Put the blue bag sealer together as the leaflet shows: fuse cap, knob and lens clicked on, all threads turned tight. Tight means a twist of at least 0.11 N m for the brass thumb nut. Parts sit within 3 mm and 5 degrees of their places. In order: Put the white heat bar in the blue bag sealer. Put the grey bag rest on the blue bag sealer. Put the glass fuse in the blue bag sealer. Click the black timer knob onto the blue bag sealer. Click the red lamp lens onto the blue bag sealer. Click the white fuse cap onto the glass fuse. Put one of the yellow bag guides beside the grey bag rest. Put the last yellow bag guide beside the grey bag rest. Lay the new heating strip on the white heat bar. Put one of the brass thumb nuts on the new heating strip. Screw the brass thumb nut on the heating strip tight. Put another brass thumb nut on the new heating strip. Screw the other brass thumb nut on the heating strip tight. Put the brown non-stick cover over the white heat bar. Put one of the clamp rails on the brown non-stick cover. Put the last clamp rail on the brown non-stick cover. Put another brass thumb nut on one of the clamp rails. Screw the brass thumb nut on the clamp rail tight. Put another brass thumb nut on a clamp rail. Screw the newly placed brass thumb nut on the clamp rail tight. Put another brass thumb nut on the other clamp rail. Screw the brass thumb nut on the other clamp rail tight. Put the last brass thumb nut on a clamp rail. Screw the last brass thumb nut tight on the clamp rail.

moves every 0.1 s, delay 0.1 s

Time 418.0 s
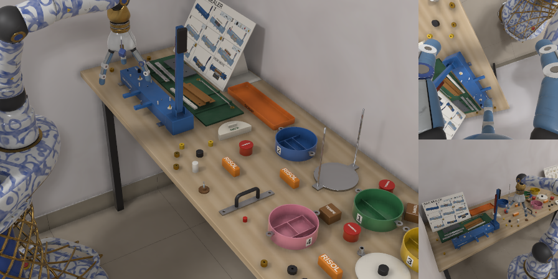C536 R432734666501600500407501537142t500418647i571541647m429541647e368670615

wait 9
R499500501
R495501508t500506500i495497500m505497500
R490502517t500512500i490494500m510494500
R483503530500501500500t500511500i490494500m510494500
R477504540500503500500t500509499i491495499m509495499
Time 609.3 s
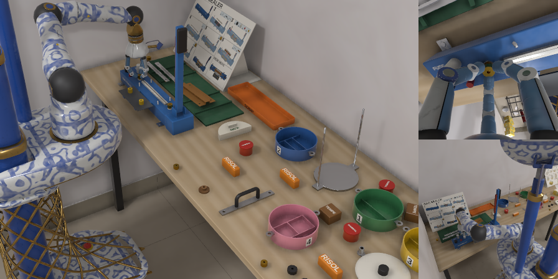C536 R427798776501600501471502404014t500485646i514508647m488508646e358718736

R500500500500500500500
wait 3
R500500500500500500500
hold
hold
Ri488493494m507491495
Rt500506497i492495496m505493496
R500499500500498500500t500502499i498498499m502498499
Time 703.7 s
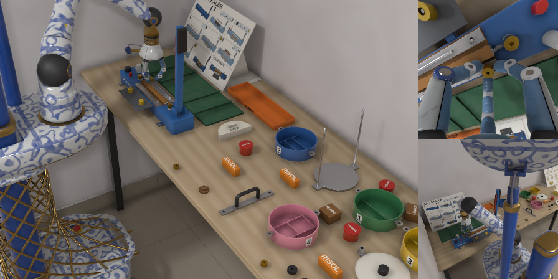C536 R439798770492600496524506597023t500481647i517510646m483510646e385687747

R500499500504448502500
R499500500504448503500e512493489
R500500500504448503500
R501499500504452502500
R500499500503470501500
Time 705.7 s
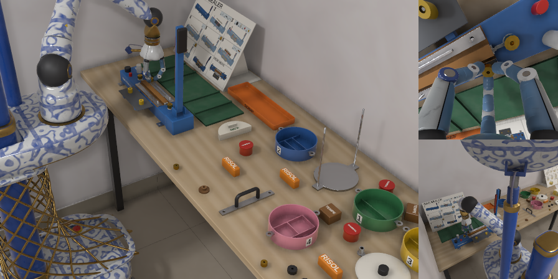C536 R440798770491600497560508580014t500485647i512508646m487508647e381690750

R499500500495553498500
R500500500496552498500e488513512
R500500500496552498500
R499500500496553498500
R500500500496552498500i491492495m511492493e489515510
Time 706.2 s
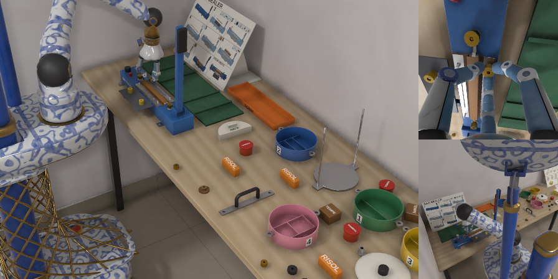C536 R440798770492600497599508490014t500485647i512508646m487508647e375696756

R499500500496552498500
R499500500495553498500
R500500500495553498500e491516510
R500500500496553498500
R500500500496552498500e492516508
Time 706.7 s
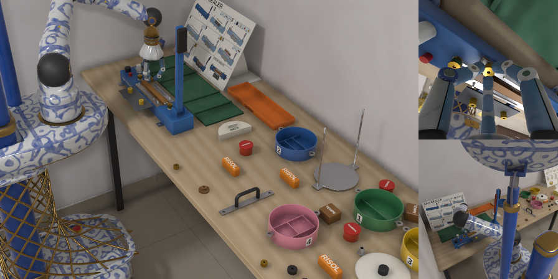C536 R440798770492600496543500410014t500486647i513508646m487507646e370705761

R500500500496552498500
R500500500496553498500
R500500499496553498500e495516507
R500500499496549498500
R500500500497530499500t500509496i489493494m511495495
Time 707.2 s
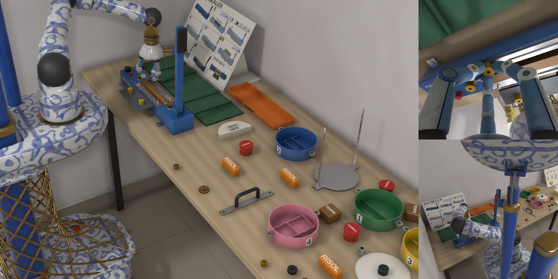C536 R440798770493600496448493415014t500485647i514507647m487507646e366713764

hold
R500500499t500508497i491494495m508496496
R500500499500500500500t500506497i493495496m507496496
Rt500505498i494496497m505497497
Rt500502499i498499499m502499499
R500500499500497500500t500500499i500501500m500501500
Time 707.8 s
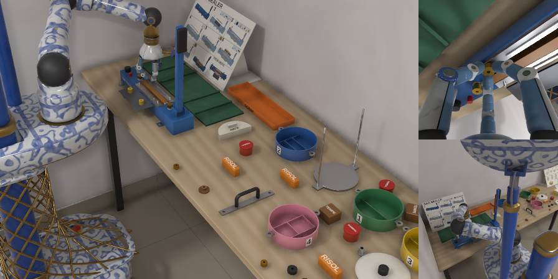C536 R440798770493600496441492420014t500485647i514507647m487507646e366713765

R500500499501488501500t500499500i501501500m499501500
R500500499502477502500t500499500i502501500m499501500e502496498
R500500500503462502500t500498500i502501500m498501500
R500500500503449502500t500497500i503501500m498502500
R500499500504444502500i502501500m498501500e505485494
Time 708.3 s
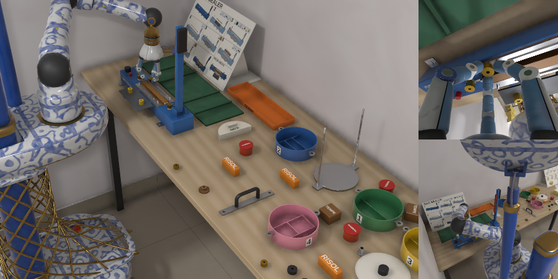C536 R439798770492600496484494402020t500482647i516509647m485508646e368709763

R500499500504443502500m499501500
R500500500504443502500e507485493
R500500500504444503500
R500499500504444503500i499500500e509485491
R500499500504444503500
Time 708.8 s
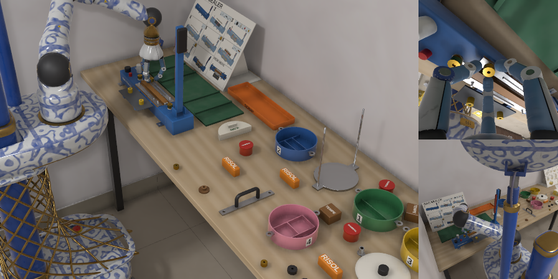C536 R439798770492600495580503440023t500480647i518510647m483509646e372701758

R500500500504444503500e510485490
R500500500505443503500
R500499500505444503500e510486490
R500499500504444502500m499501500
R500500500504444502500
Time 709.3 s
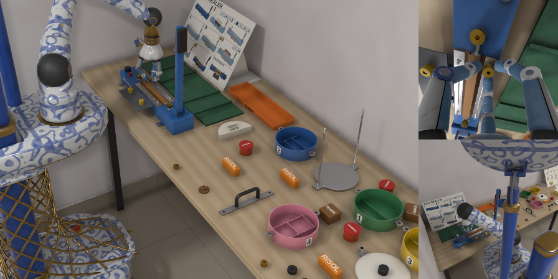C536 R439798770492600495589509544023t500480647i517510647m483509646e378692752

R500500500504443503500e513488488
R500499500504443503500
R500499500504444503500
R501500500504444503500e512491489
R501500500504443502500
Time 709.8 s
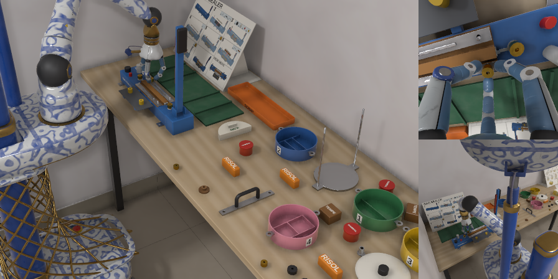C536 R440798770492600495501505600024t500480647i517510647m483510646e386686745

R500500500504443502500
R500499500504448503500e512493489
R500499500503468502500i501500500
hold
R499500500500499500500
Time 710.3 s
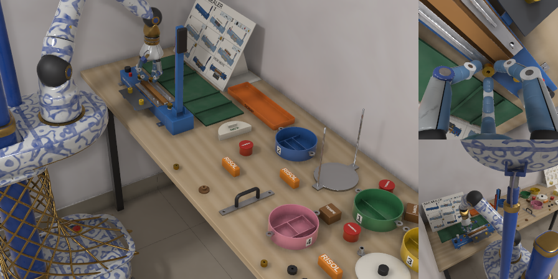C536 R440797770493600496426497568024t500480647i517510647m483510646e391683741

hold
Rt500504500i497499500m502499500
Rt500506500i495498500m504498500
R500500499500503500500t500506500i495497500
R500500500499512499500t500500499i495497500m504497500
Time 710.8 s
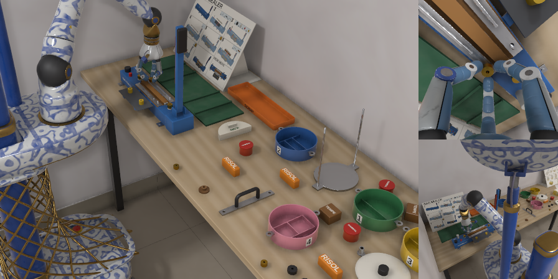C536 R440798770493600496427498568018t500483648i514509647m485509646e390683741

R500500501498523499500i499499500m504497500
R500500500497538499500t500506498i496498498m502498499
R500500500497551498500t500510497i492497496m505497497e487508512
R500500499496556497500t500513495i488494493m509494494
R500500500496557497500t500511495i487493493m509492494
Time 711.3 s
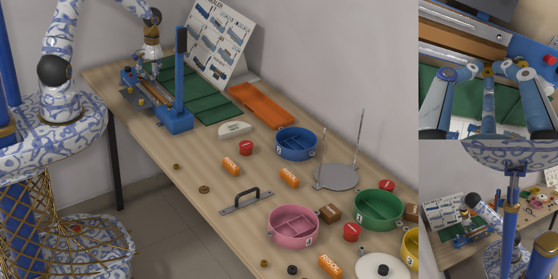C536 R440798770493600496486503599015t500485647i513508647m487509647e385686746

R500500500496557498500i488493493e487511513
R500500500496556498500
R500500500496556497500i489493494e486513513
R500499499496557497500
R500500499496557498500e488514512
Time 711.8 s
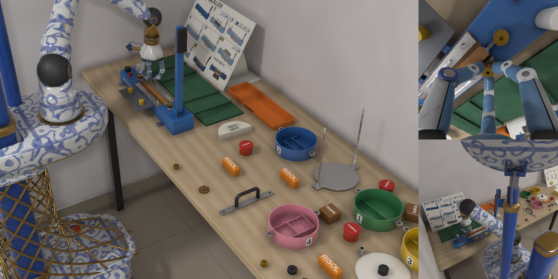C536 R440798770493600496582508557014t500485647i512508646m487509646e378692753

R500500499496556498500
R499500499496556498500e488515511
R499500499496557498500m508491494
R499500499496556498500
R499500499496556498500e489517510
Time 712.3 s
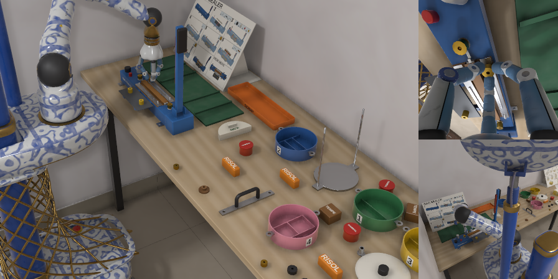C536 R440798770492600496588505453014t500486647i512508646m487509646e372700758

R499500499495557498500
R499500499495557498500
R499500499496556498500e491516507
R498500500496556498500
R498500500496557498500e493516507
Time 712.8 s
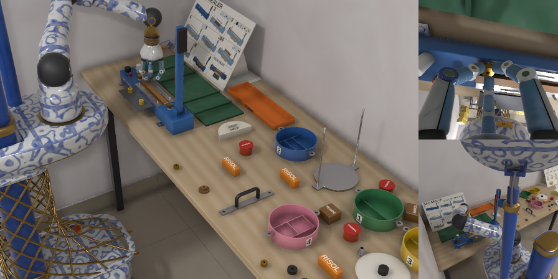C536 R440798770493600496499496400014t500486647i513508647m487509646e368710763

R499500500496553498500t500509496m508490494
R499500500497532499500
hold
R499500500500501500500
hold
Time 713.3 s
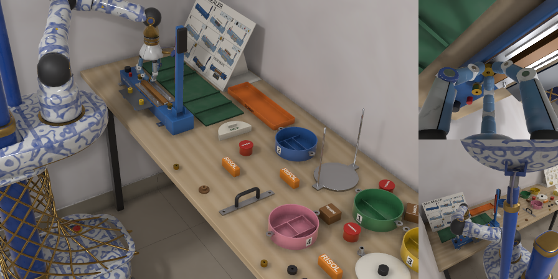C536 R440798770493600496441493420014t500485647i513508647m487509646e366714765

Rt500507497i491495495m506493496
R499500500500499501500t500502499i497498499m502497499
R499500500500497501500t500499500i501500500m499500500
R499500500500488501500t500499500i501501500m499501500
R499500500501476502500t500498500i501501500m498501500e502496498
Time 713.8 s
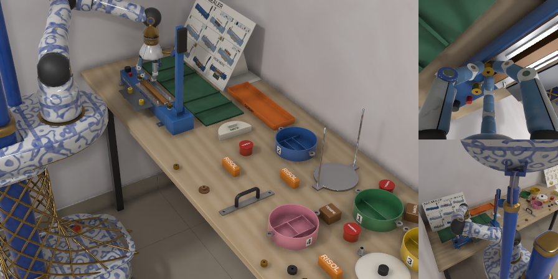C536 R440798770493600496447493416017t500484647i515509647m486509646e366713764

R500500500502461502500t500498500i501501500m498501500
R500500500503450503500t500497499i502501499m497501500e506488495
R500500500504446503500m499500500
R500500499504445503500t500499500e507485494
R500499499504445503500t500499500
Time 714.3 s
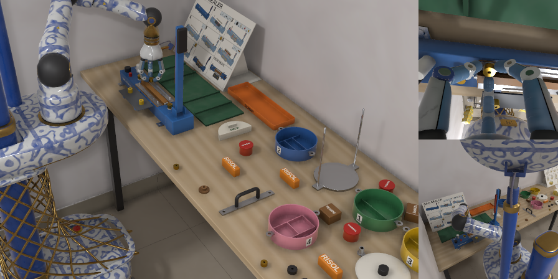C536 R439798770492600495535498407023t500480646i517510647m484510646e369706761

R500500500504445503500m499500500e509485492
R501500500504445503500
R500499500504445503500e509486491
R500499500504445503500
R500500500504445503500e510485490
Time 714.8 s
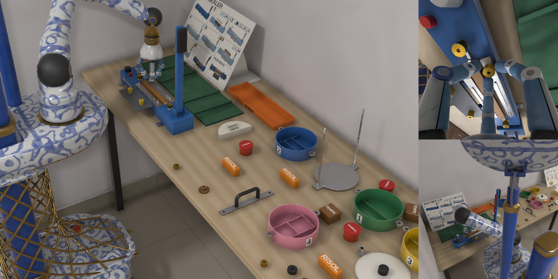C536 R439798770492600495599507486024t500480646i517511647m483510646e375698756

R500500500505445503500
R500500500505445503500e510486489
R500499499504445503500
R500499500504445503500
R501499500505445503500e512488489
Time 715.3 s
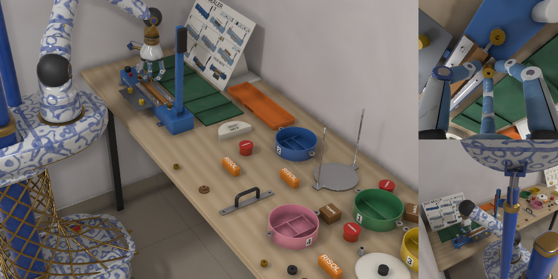C536 R439798770492600495559509580024t500480646i517511647m483510646e381690750

R500499500505445503500
R500500500504445502500
R501500500504445502500e512491488
R500500500504445503500
R500499500504449503500e512493489
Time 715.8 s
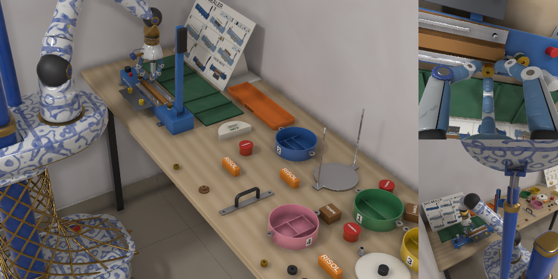C536 R440798770492600495457501590023t500480646i516511646m483510646e389684743

R500499500503469502500i501499500
R500500500501490500500
hold
R500500499500500500500
hold
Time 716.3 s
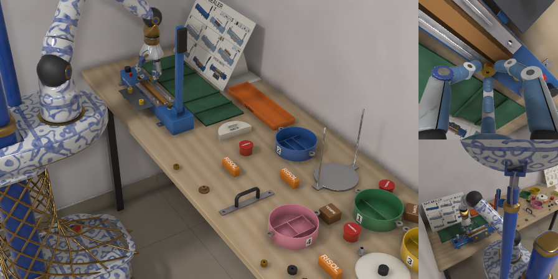C536 R440798770492600496434498575023t500480646i517510646m483510646e390683742

hold
R500499500500501500500t500502500i498499500m501499500
R500499500500503500500t500504500i496498500m503498500
R500499500499512500500t500505500
R500500500498523499500t500505500i496498500m504498500
